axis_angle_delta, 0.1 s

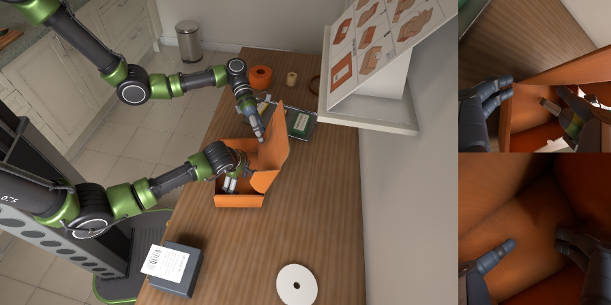R 537 2 13, 9 -8 -99, -60 -80 1, 59, tips 0 -38 138, 12 38 138, -12 37 139. L 627 124 124, 33 -51 -80, -12 -86 50, 68, tips 0 44 142, 12 -41 143, -12 -41 143. Base. Camera 489 -457 812, 2 60 -80, 99 -9 -4

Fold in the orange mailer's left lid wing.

right position: -0.2 -0.2 -0.9; rotation: -0.80 0.60 -0.02 0.6; gripper: 6.5; thumb: 0.0 -0.6 0.1; index: 0.0 0.0 0.0; middle: 0.0 0.2 0.2
left position: -3.1 1.7 -0.4; rotation: -0.81 0.53 -0.26 6.8; gripper: 6.8; thumb: 0.0 0.1 0.0; index: 0.0 0.0 0.0; middle: 0.0 0.1 0.1
base: 0.0 0.0 0.0
